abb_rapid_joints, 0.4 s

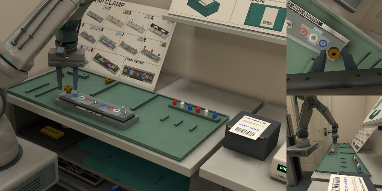R joints 43 42 72 123 -52 54 -156, 455 89 67, 0 0 -100, -58 81 0, 37. Torso joints 451. Camera -497 -769 620, 78 47 -42, 53 -85 4
MoveAbsJ [42.7,42.0,71.7,123.3,-51.6,54.3,-155.9], vmax, fine, tool0;
g_MoveTo 37.0;
Set_torso [451.0];

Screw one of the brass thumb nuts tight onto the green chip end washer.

MoveAbsJ [42.7,42.0,71.6,123.3,-51.6,54.2,-155.9], vmax, fine, tool0;
g_MoveTo 0.0;
